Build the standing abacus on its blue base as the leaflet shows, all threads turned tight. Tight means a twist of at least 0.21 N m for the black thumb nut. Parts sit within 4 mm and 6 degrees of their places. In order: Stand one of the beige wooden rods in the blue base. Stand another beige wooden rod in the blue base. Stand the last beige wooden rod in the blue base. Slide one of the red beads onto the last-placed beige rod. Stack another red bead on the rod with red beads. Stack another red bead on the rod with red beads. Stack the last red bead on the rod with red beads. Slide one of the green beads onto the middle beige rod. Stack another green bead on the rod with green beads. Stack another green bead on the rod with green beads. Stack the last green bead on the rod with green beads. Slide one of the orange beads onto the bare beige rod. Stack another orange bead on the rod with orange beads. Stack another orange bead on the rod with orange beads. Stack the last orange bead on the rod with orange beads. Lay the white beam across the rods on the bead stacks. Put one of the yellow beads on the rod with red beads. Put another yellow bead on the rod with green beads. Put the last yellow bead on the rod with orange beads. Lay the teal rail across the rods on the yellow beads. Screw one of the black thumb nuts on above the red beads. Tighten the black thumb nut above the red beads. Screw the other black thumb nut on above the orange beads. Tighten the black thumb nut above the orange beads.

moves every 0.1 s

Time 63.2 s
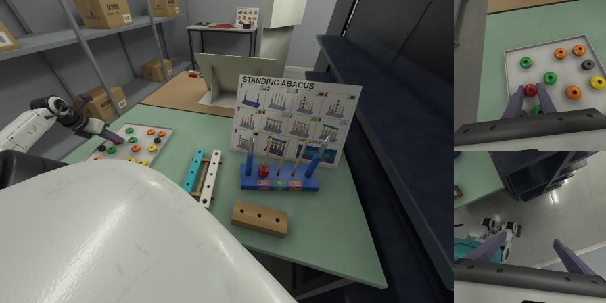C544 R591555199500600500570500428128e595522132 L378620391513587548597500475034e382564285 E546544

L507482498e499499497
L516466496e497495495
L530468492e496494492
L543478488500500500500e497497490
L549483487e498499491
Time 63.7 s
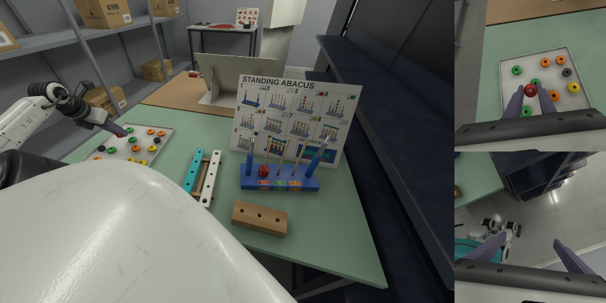C544 R591554199500600500570500428128e595521132 L390608388512587548597501476034e381562281 E546544

L551485486e499499496
L552487486e499498499
L552488486e500497504
L552487487e500496509
L552487486e501495514
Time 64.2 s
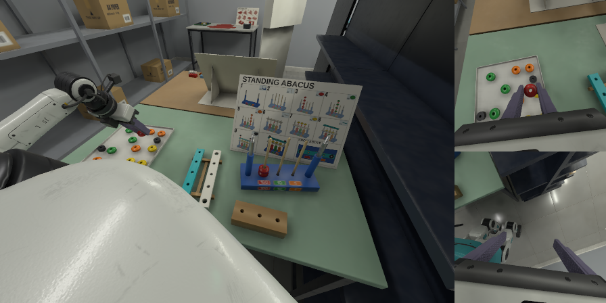C544 R591555199500600500570500428128e595522133 L419600380512587549597501476034e380561281 E546544

L552487486e502494518
L552486487e504493524
L551486487e505491528
L552487486e508488533
L552487486e510484537
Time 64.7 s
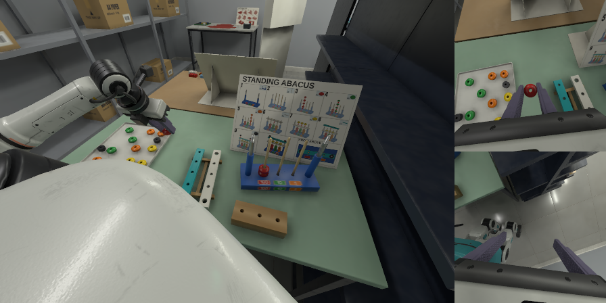C544 R591555199500600500570500428128e595522132 L447592372512587548597501476034e383556295 E546544

L552486487e515481542
L552487486e521479545
L552487486
L551487486500500499500
L552486486
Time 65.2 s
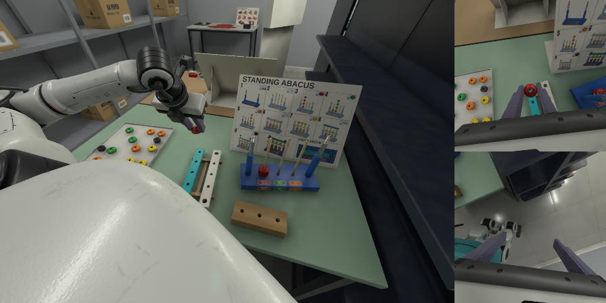C544 R591555199500600500570500428128e595522132 L476585365511587549597501476034e395542320 E546544

L552486486
L552487486
L552487486
L552486486e553466523
L551486486
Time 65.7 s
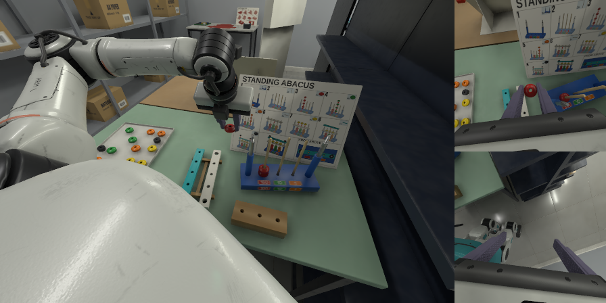C544 R591554199500600500570500428128e595521132 L504577357511587548597501476034e423524338 E546544

L551486487
L551487486
L548488487
L535490490
L522494494
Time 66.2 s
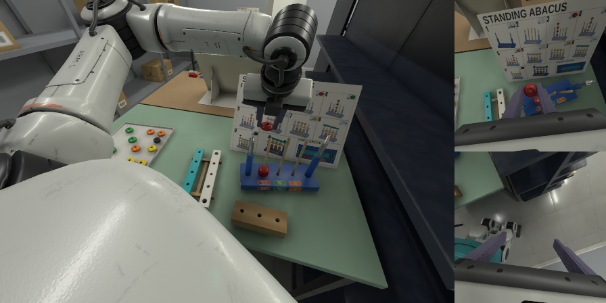C544 R590555199500600500570500428128e595521133 L529571350511587549597501476034e451513342 E546544

L510497498
L503499500
hold
hold
L496503488
